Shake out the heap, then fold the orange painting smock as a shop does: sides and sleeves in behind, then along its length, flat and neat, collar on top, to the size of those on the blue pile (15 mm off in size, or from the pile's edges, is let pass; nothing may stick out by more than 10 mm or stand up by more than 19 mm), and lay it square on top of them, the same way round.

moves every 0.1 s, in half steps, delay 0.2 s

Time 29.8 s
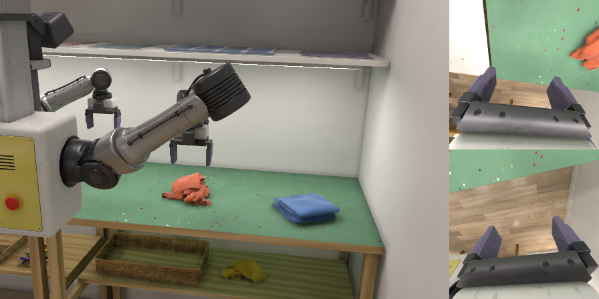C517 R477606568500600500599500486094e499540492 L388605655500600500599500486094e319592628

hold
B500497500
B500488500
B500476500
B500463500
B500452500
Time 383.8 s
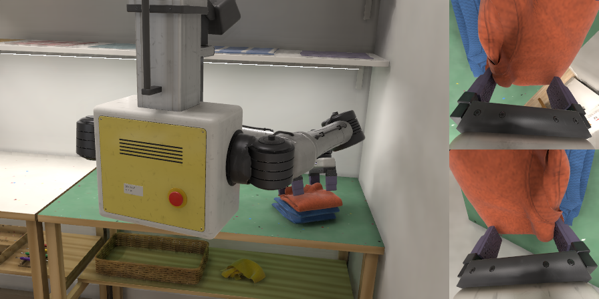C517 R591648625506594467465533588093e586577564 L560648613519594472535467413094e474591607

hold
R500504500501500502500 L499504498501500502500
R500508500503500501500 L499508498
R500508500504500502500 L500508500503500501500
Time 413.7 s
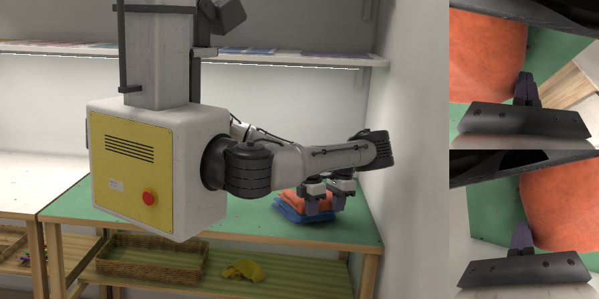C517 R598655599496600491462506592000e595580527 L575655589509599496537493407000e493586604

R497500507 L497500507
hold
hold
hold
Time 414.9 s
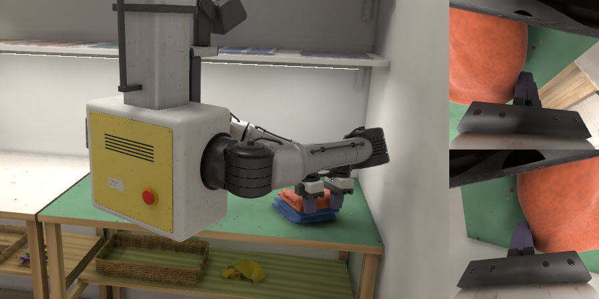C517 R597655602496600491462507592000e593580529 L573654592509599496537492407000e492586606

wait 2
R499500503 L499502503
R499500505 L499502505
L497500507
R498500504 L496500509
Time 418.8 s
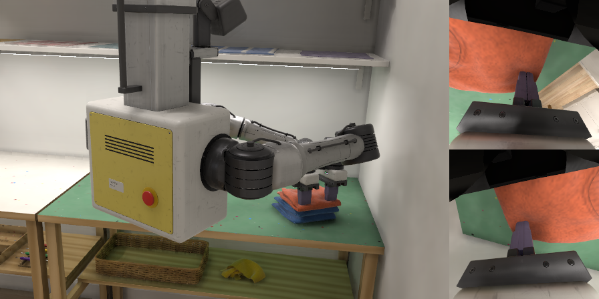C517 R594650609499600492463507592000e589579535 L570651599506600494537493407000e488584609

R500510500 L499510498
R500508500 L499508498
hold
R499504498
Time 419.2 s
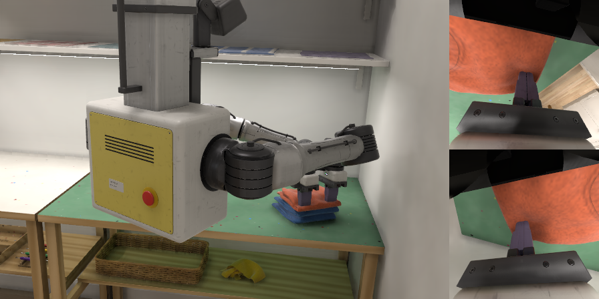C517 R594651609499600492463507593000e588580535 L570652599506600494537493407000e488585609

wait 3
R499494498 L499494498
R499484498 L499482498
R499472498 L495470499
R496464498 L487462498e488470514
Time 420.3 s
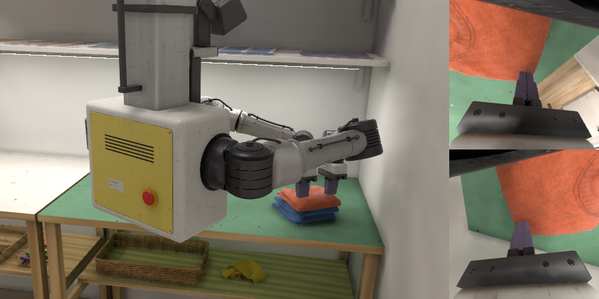C517 R593643608499600492463507593000e590576534 L567642599507600493537491408000e486579612

R468498482501500497500 L453470503496500500500
R465498481501500497500 L452472506496500500500
R466500483501500497500e504482491 L456478508
R473500486501500497500 L463482508497500502500e468480520
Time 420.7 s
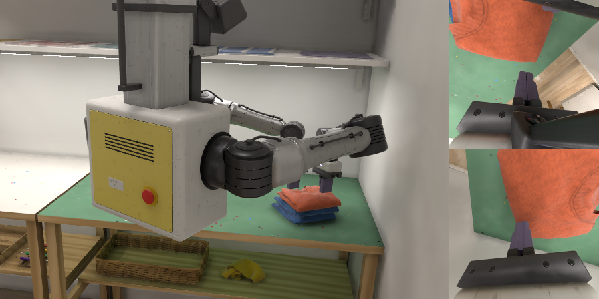C517 R586642605501600493463507593000e592572530 L557635599507599491537489408000e476572621

R479506489 L472486508495500503500
R489512493 L479488508
R492520495 L486494508497502502500
R495524496 L490496506
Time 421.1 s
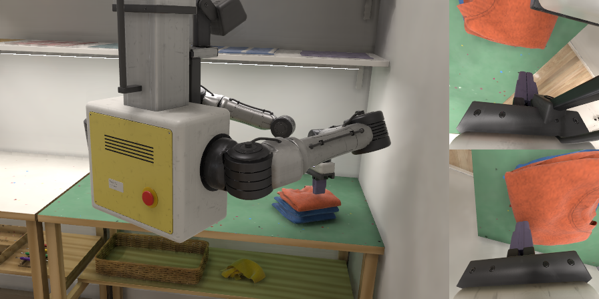C517 R582643603503600494463507593000e592570529 L550632601506599488537487408000e470570624

R497526499 L495498503498500501500
R500524500
R500520500
R500518500
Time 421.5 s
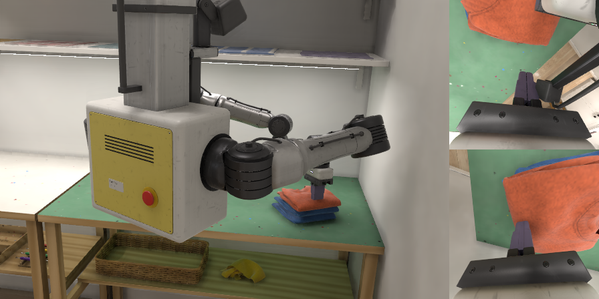C517 R581647602503600493463507593000e592572530 L549631602505599487537486408000e468570625

R500516500
R500512500
R500508500
R499506498
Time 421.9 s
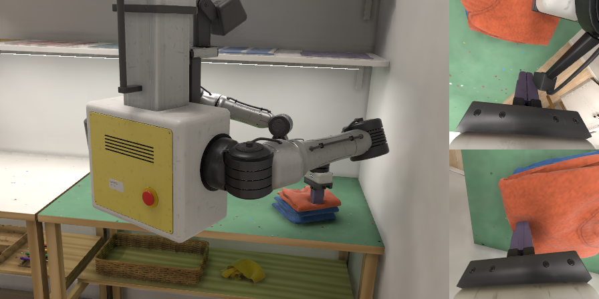C517 R581651602502600494463507593000e592575530 L549631602505599487537486408000e468569625

R499506498
hold
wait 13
R499492498 L500500500500500500517
R499478498500500500511 L500498500500500500534
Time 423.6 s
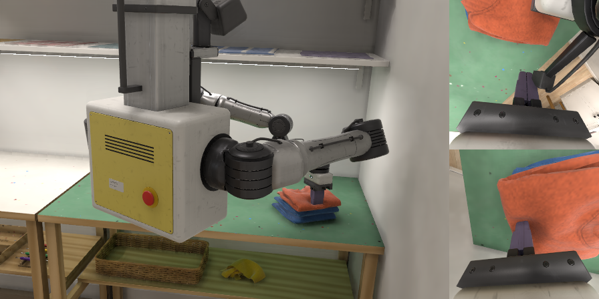C517 R581651602503600494463507593000e592575530 L549631602505599487537486408000e468570625

R502464503 L499498503
R507456508500500500530e498476501 L500496504500500500540
R511452514e494474506 L500496504500500500540
R513452518500500500540e492476507 L500496504500500500540
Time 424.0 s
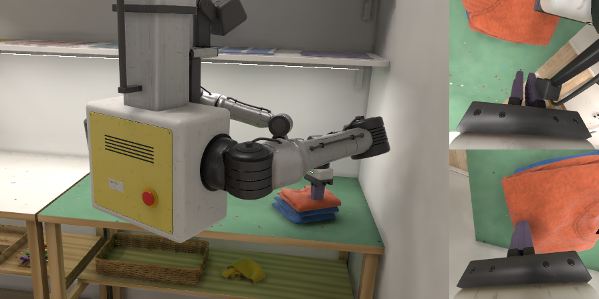C517 R581646603503600494463507593002e592573530 L549631602505599487537486408013e468569625

R516460523500500500538 L502496508500500500540
R520464530500500500540 L506496510500500500540
R523468538499500498540 L509496511500500500540
R527470540497500499540 L510496513503500501540
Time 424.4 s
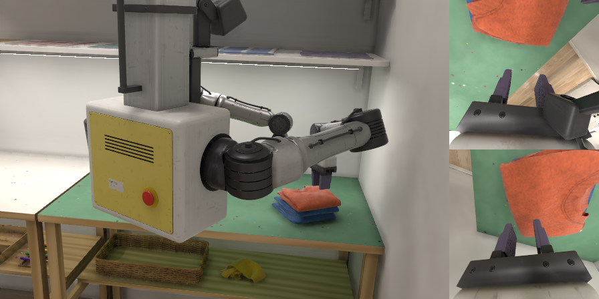C517 R584637607503600494463507593038e591568531 L549630603505599487537486408049e468569625

R524476539497500499540 L513494513
R523482538499500498533 L513496513
R521486534499500498500 L511498514
R517490532 L510498513503500501500
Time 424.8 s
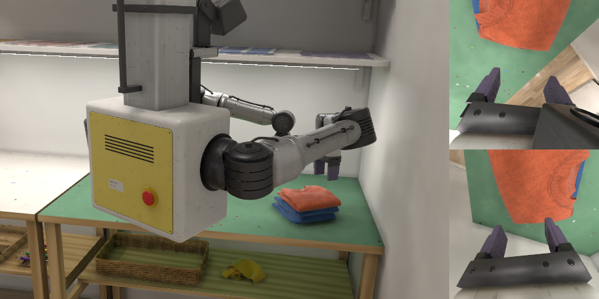C517 R590631615503600492463508593074e586569538 L552629606505599488537487408085e470569624

R513492529 L511498510
R512494528499500498500 L511498510
R514496527 L510500513
R510498524499500498500 L509500511
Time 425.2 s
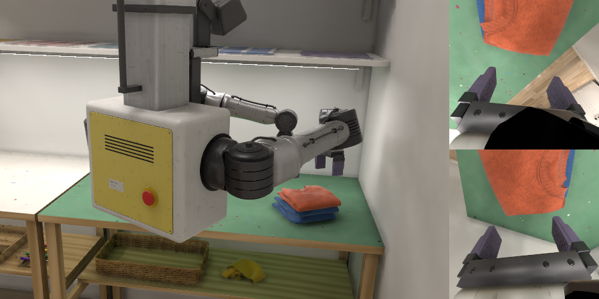C517 R593629622503600491463509592094e579571545 L554628609504599489537488408093e472569623

L506500506
R500498504
L502500499
L502500499503500501500
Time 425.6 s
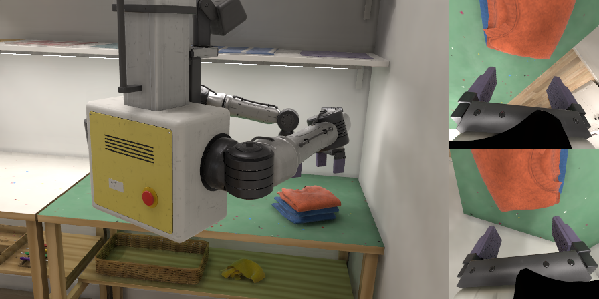C517 R595628626504599491463510592094e572574551 L556628610504599489537488408093e473570622

hold
L500500500500500500500
hold
hold
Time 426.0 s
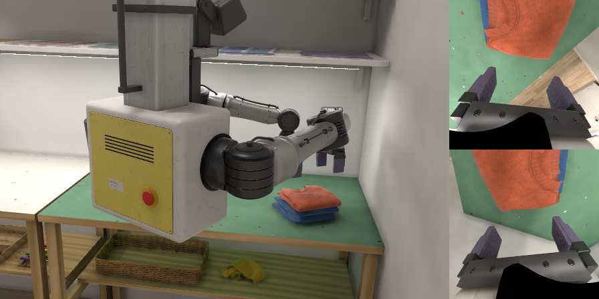C517 R595628626504599491463510592094e572574551 L556628610504599490537490408093e474570622

R503492493 L501490495
R506484487497500499500 L503482486
R510478482e515476486 L507478481497500499500
R506478482 L506480482
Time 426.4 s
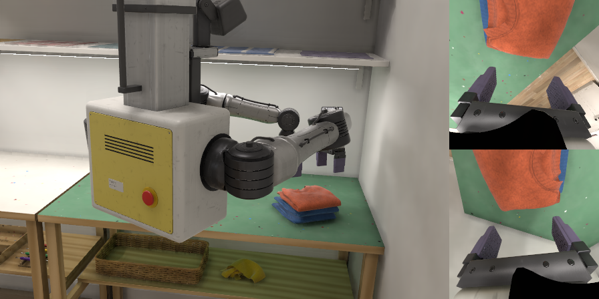C517 R595627625504599491463510592094e573574551 L556627610504599490537489408093e473570622

R506478482497500499500 L504478484e506484494
R506480482 L505478481497500499500e506482494
R507480484 L506478482
R508478483 L504480484
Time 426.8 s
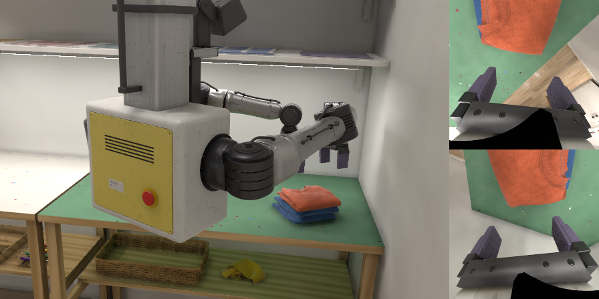C517 R597622621505599489463513592094e576569547 L557622606504599489537488408093e474567621

R507478484497500499500 L505480481499500498500
R507480484 L504480484497500499500
R502488492
L501496497
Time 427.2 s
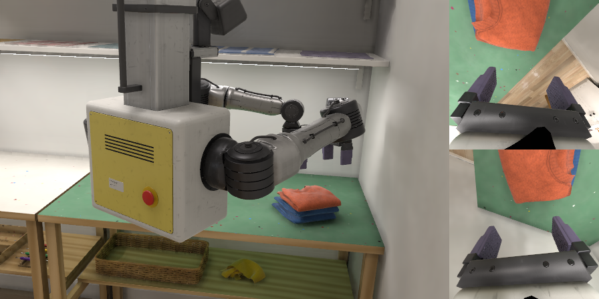C517 R598618618505599487463514592094e580565544 L558618602506599487537486408093e475564620

R500500500
hold
hold
hold
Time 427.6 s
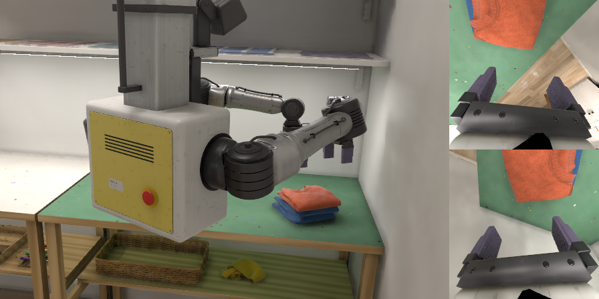C517 R598617617505599487463514592094e580564543 L558617601505599487537486408093e476564620

hold
hold
hold
hold
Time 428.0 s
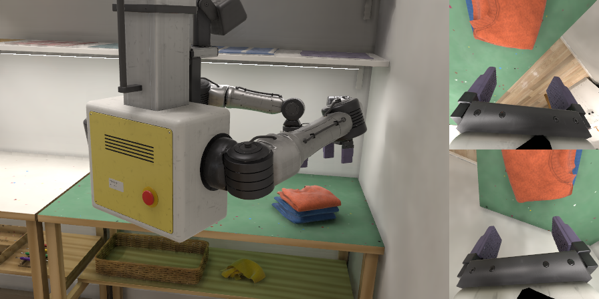C517 R598617617505599487463514592094e580564543 L558617601505599487537486408093e476564620

hold
hold
hold
hold
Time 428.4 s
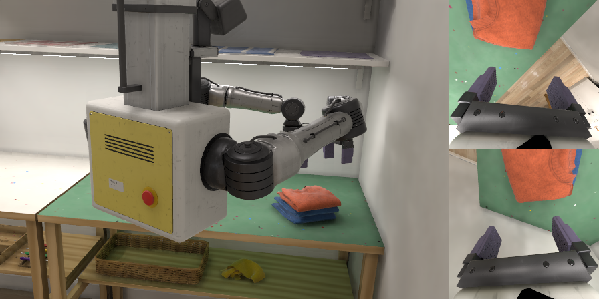C517 R598617617505599487463514592094e580564543 L558617601505599487537486408093e476564620

done
